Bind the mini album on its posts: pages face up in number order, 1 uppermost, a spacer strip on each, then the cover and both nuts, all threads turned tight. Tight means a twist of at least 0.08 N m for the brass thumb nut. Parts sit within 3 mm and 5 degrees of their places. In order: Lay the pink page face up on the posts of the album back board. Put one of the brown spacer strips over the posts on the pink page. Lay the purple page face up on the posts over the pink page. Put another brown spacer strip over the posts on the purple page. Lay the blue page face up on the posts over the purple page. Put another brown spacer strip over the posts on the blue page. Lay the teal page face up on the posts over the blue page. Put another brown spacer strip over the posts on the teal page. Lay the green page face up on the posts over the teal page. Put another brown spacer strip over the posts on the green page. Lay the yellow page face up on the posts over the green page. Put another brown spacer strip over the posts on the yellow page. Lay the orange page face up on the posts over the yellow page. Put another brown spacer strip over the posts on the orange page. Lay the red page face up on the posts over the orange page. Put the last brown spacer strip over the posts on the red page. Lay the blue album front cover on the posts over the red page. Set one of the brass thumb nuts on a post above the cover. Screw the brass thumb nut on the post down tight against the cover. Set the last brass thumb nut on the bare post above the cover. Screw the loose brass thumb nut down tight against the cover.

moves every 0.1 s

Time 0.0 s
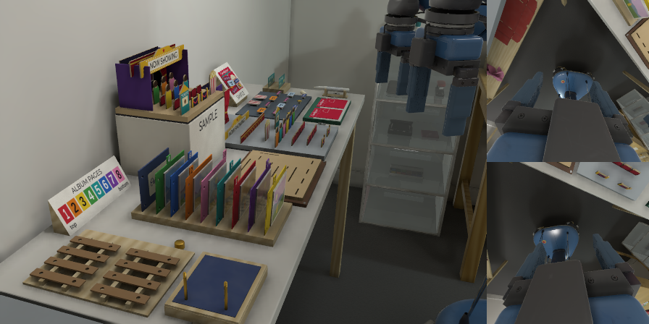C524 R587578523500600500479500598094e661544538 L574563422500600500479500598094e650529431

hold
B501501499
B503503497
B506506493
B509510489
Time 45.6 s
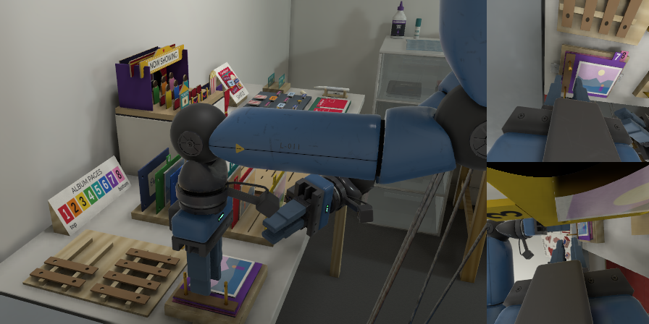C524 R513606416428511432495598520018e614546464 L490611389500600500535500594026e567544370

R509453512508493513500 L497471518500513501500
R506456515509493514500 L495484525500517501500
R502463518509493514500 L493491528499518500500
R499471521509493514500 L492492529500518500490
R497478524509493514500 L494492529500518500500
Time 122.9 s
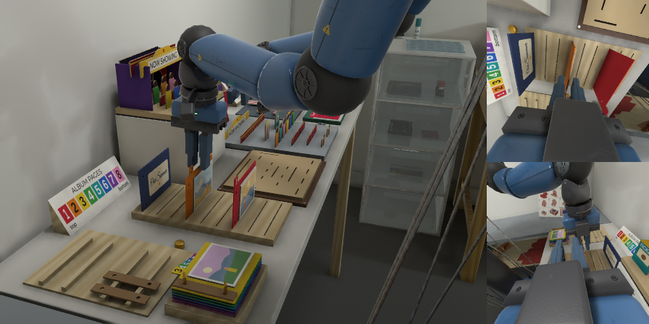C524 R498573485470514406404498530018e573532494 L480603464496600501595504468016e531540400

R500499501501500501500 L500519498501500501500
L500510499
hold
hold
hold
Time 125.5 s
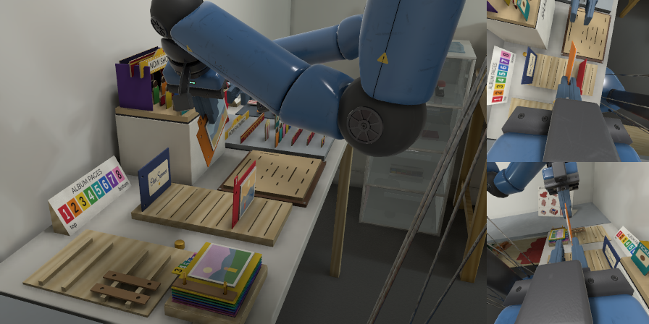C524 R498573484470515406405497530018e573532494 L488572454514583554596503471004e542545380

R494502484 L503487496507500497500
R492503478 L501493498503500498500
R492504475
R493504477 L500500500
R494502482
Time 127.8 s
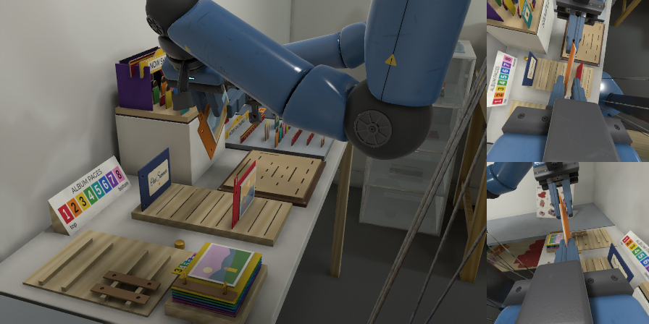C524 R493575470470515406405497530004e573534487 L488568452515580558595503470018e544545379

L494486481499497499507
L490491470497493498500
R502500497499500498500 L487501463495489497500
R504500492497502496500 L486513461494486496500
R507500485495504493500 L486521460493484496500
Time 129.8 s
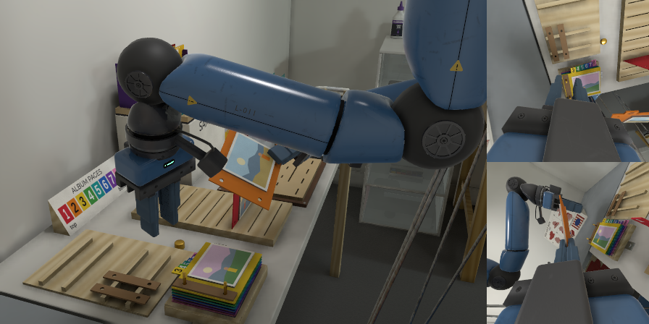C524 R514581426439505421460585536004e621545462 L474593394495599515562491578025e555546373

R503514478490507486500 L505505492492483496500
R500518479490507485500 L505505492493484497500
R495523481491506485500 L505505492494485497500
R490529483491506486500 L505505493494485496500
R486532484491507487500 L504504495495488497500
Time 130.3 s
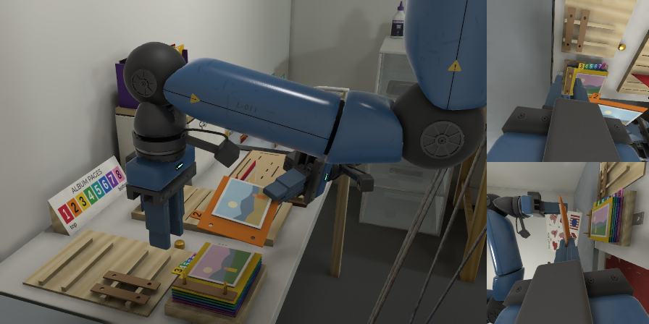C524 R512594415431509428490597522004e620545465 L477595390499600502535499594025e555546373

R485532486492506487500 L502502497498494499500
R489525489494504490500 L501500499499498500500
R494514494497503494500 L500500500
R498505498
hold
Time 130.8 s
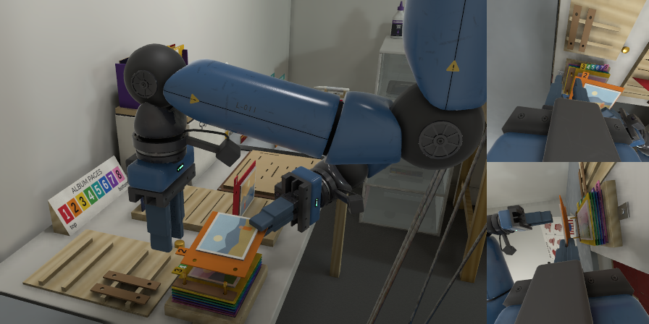C524 R507603411428513432504599515004e611546464 L477596389500600500532500595025e555546373

hold
R500500500
hold
hold
hold
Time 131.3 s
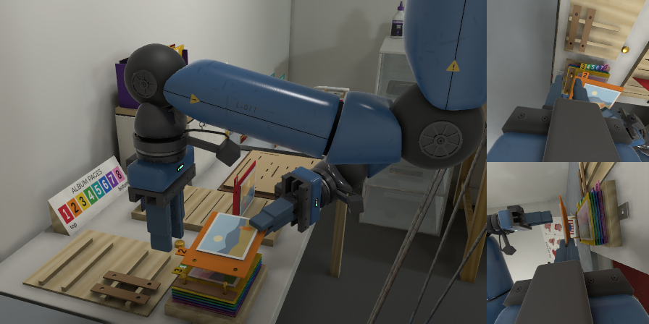C524 R507604411428513432504599515004e611546464 L477596389500600500532500595025e555546373

R496500495 L495505504
R491501491 L488512510
R491502492 L478520518
R493503495 L470527523
R497507497 L468530525
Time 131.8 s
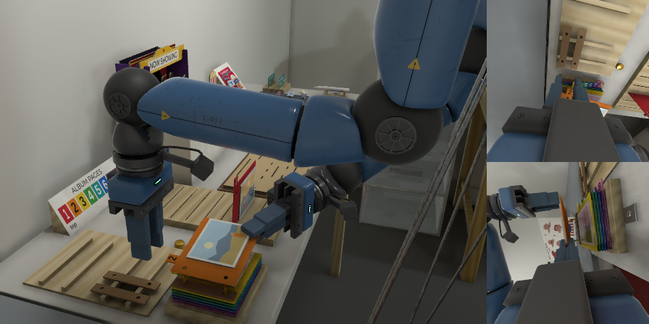C524 R504605407428513432504599515004e606546463 L466606398500600500532500595025e545546376

R499509499 L471530524
R501511500 L480528517501500500500
R501512500 L490526508
L497521502
R500502500 L500517500
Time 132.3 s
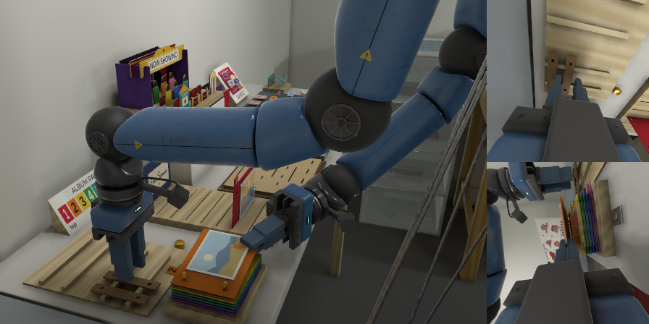C524 R504610407428513432504599515004e600545461 L459621404500600500532500595025e533544380

R500500500 L500514500
L500512500
hold
L500501500
L501500500
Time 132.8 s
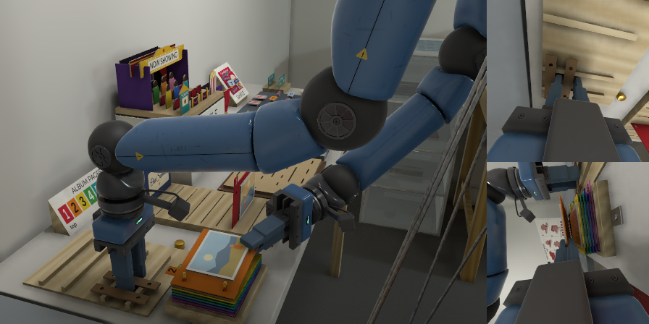C524 R504610407428513432504599515004e600545461 L458625404500600501532500595025e532543380

hold
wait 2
R500500500500500500510 L500500500500500500475
R500500500500500500509
hold
hold
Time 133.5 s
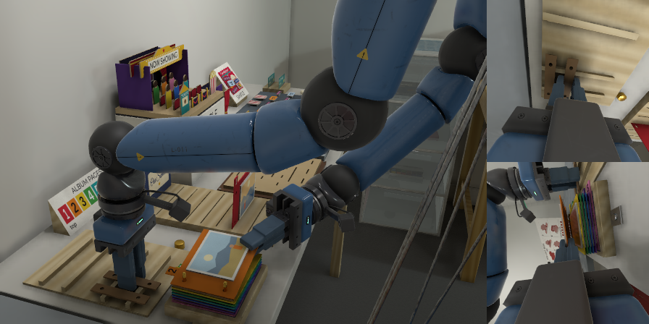C524 R504610407428513432504599515007e600545461 L459625404500600501532499595017e532543380

hold
hold
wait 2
R504499504 L500492500
R509498508 L500484500
R513497511 L504473498
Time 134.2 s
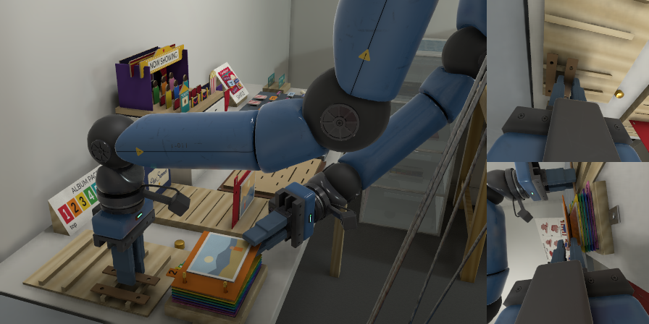C524 R506610409428513432504599515013e603545462 L459622404500600501532499595017e533544380

R515497513 L509465495
R514497512 L520469490
R510498509 L530479484
R505499504 L536491480
L538499479
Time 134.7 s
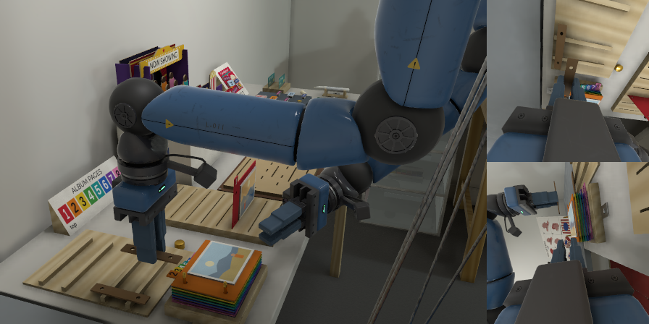C524 R512609414428513432504599515013e611546464 L471608398500600501532499595017e548546375

R500500500 L536502481
L531502484
L521501489
L510501494
L503501498
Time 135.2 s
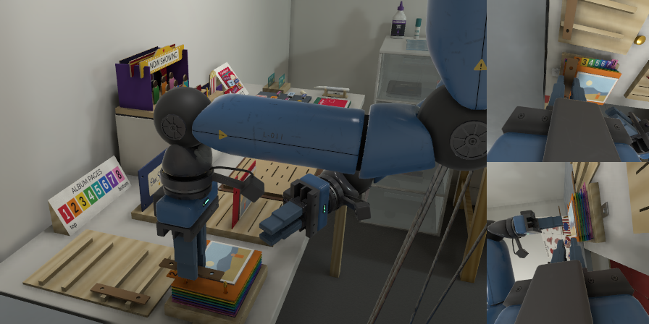C524 R512609414428513432503599515013e611546464 L485609390500600501532499595017e563545371

L500500500
hold
hold
hold
hold
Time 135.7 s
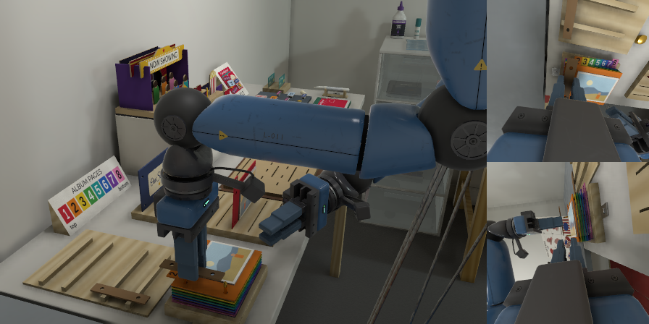C524 R511609414428513432504599515013e611546464 L485609390500600501532499595017e563545371

hold
L506500498
L511501496
L511501496
L508502497
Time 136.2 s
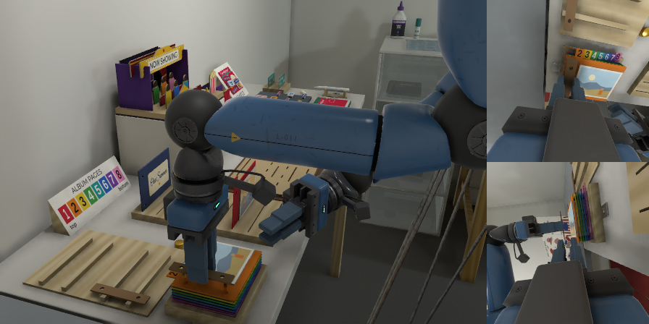C524 R511609414428513432504599515013e611546464 L489609389500600501532499595017e566544370

L504505498
L501508499
L500509500
L500508500
L500504500
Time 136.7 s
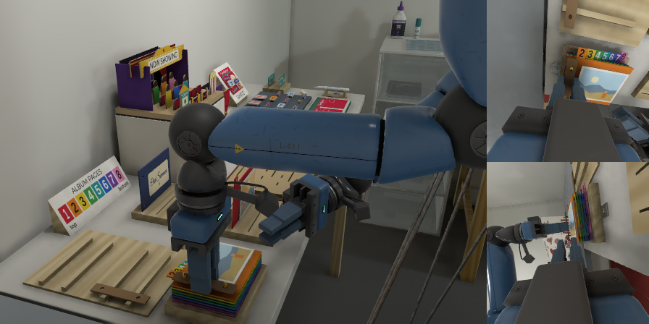C524 R511609414428513432504599515013e611546464 L490614389500600501532499595017e567544370

hold
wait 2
L500500500
L500500500500500500510
L500500500500500500509
hold
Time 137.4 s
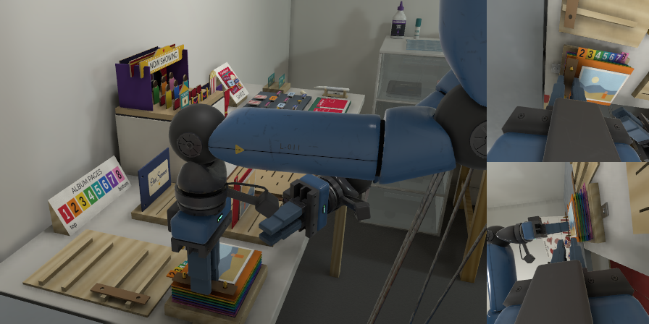C524 R511609414428513432504599515013e611546464 L490614389500600501532500595019e567544370

hold
hold
hold
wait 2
R502491502501499502505 L500490500500502500500
R505482504503497505500 L501480502500504500500
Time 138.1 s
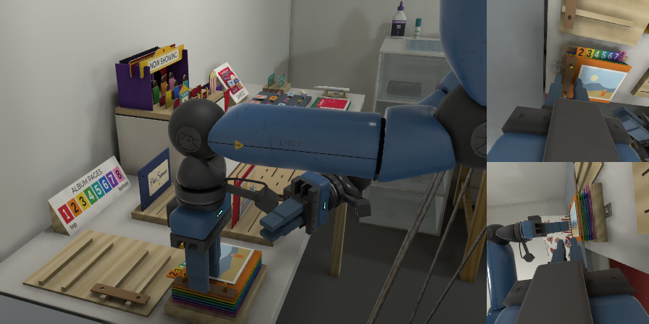C524 R512606415429512431501599516013e612546464 L489611389500600501534499594026e567544370

R508470507506495510500 L503477510499510500500
R509462509508494513500 L505478519499516501500
R509461512509494514500 L505483524500518501500
R507464514509493514500 L506489525500518500500
R503470517509493514500 L505492526500518500500
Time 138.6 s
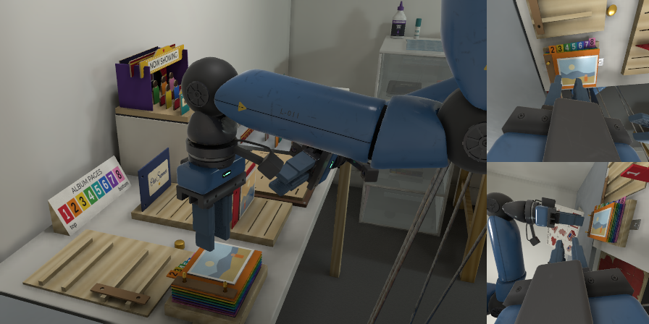C524 R516586421435507424474592530018e624545464 L492601400499600500561501580026e566544368

R499476521509493514500 L505492526500518500490
R496482524509493514500 L505492526500518501500
R494486526509494514500 L506491526500519501500
R493489528508494514500 L506491527500519500500
R492492529508493514500 L506492527500518500500
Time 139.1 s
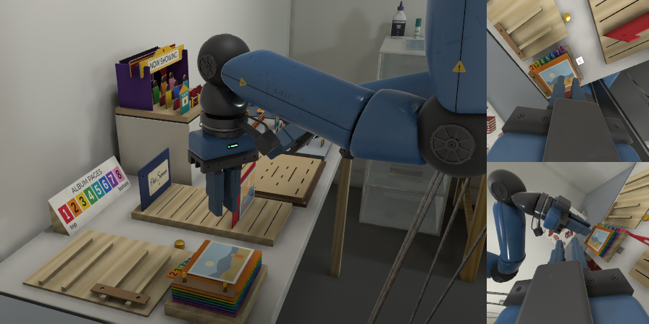C524 R514578436444504417447575539018e619545461 L495597415497600499585503553016e561545367

R491494531509493514500 L506493527500518500500
R490495531509493513500 L506493527500518500500
R489496531509493513500 L506494527500518500500
R489496532509493514500 L506494528500518501500
R490496532509494514500 L506495529500518501500
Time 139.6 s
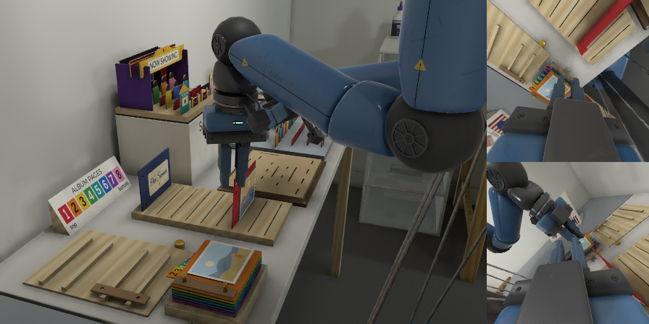C524 R508576454454504411424550542018e602545468 L498593430496600500598504520016e554546371

R490496532509494514500 L507496529500518500500
R490496532510493514500 L507497529500518500500
R490497531510493513500 L507498530500518500500
R490497531509493513500 L507499531500519500500
R490497532509493514500 L507500531500518501500
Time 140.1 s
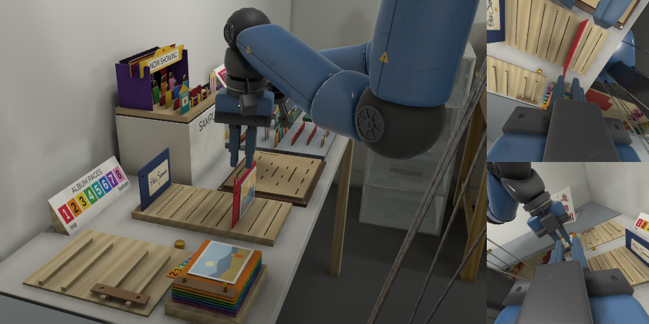C524 R502574471464509407409520537018e586541481 L502592447495600501599505484016e547545379

R490497532509494514500 L506506528500516501500
R490496530509494513500 L505514524500514500500
R492497524507495510500 L502523514501508500500
R495498516505497507500 L499528504501503500500
R498499507503498503500 L499526499
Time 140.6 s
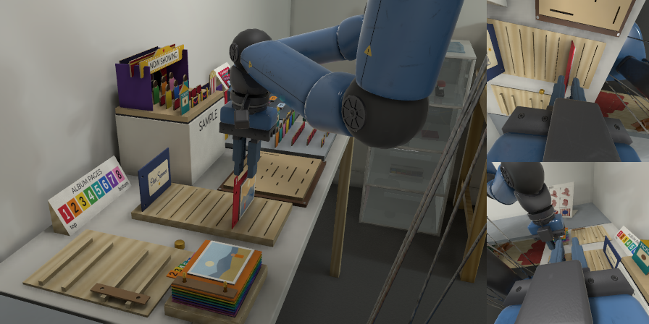C524 R498573485470514406405498530018e573532494 L503603456495600501595505468016e545545385

L499519499
L500510499
hold
hold
hold
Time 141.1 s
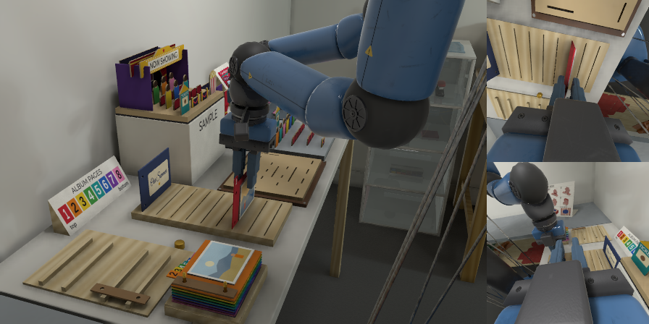C524 R498573484471515405404498529018e572531494 L503607456495600502595505468016e545545385

hold
hold
hold
L500499500
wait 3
L500500500500500500484
hold
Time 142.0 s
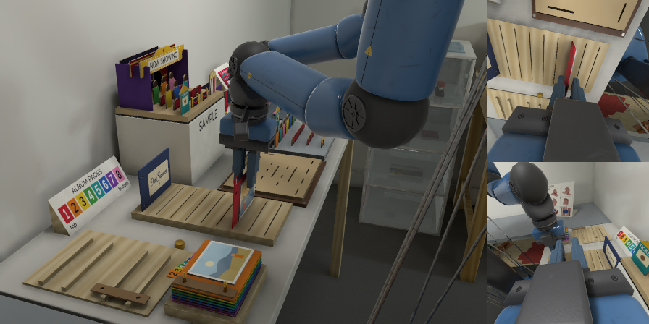C524 R498573484471515405404498529018e572531494 L503607456495600502595505468013e545545385

hold
hold
hold
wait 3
L501491499
L501483499
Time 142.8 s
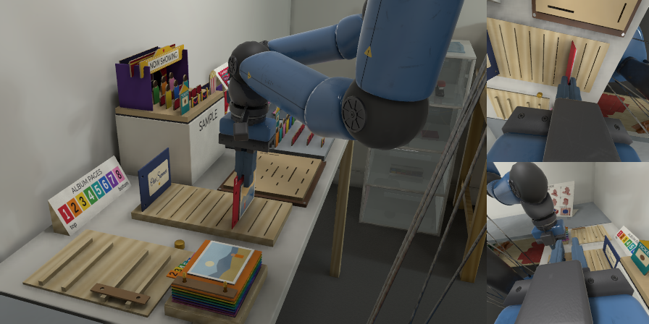C524 R498573485471515405404498529018e572532494 L503607455496600502595505468004e545545385

L499471500503500499500
L496466500507500498500
L493472497511500496500
L488473498514500495500
L485473499515500494500
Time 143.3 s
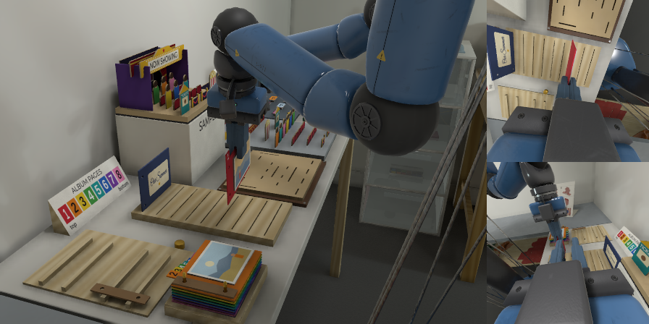C524 R498573484471515406404498529018e572531494 L499590455502598521595505469004e546545381

L485473498516500494500
L486473498516500494500
L487472498516500494500
L487472498515500494500
R500500499 L488473498514500495500
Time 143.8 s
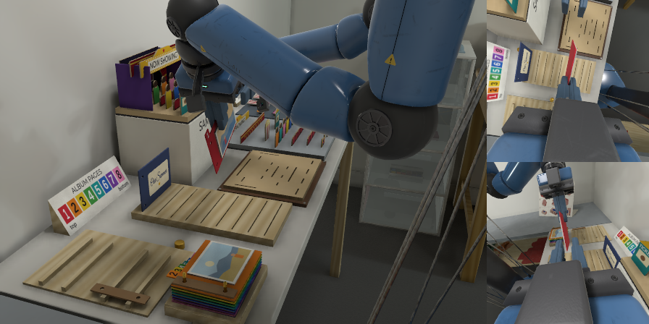C524 R498573484471515406404498529018e572531494 L491574454513586549595503470004e545545379

R497501492 L490479498511500496500
R494502484 L493487499508500497500
R493504478500501500500 L496494500
R492504475 L499498500
R493503477
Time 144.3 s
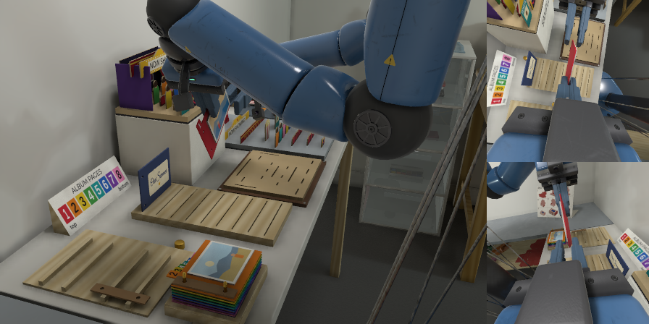C524 R495575474470515406405498530018e573534489 L488569453516581557596502471004e544545379

R494502482
R497501490
hold
hold
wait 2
R501500500500500500482
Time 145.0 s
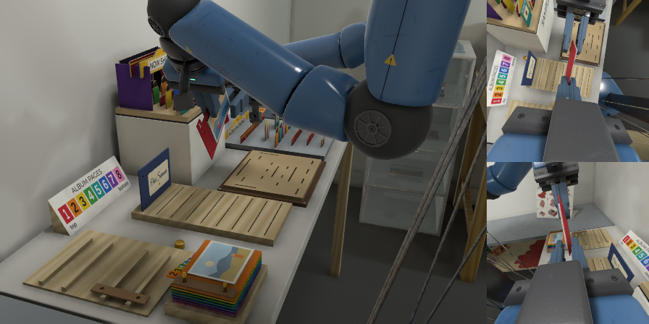C524 R493575470470515406405498530018e573534487 L488569453515581557596502471004e544545379

hold
hold
hold
L500499500
R499500500500500500500
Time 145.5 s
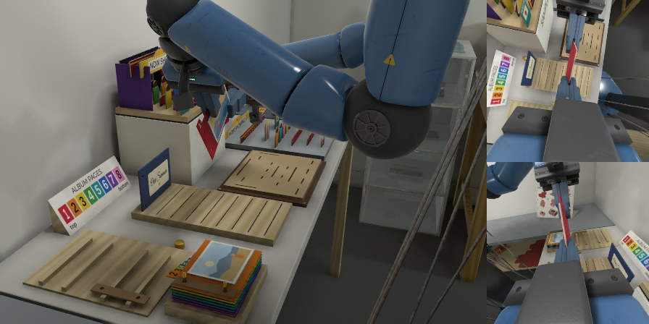C524 R494575470470515406404498530004e573534487 L488569453516581557595502470004e543545379

L500500500501500500514
hold
hold
L501499500
hold
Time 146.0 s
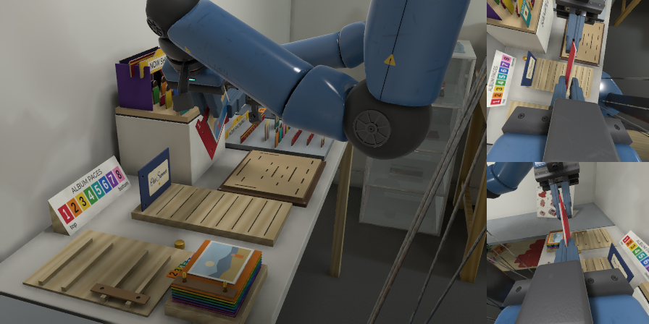C524 R493575470470515406404498530004e573534487 L488569453516580557595502470018e544545379

hold
L499495497
L497488491
L494486481499497500507
L490490470497493499500
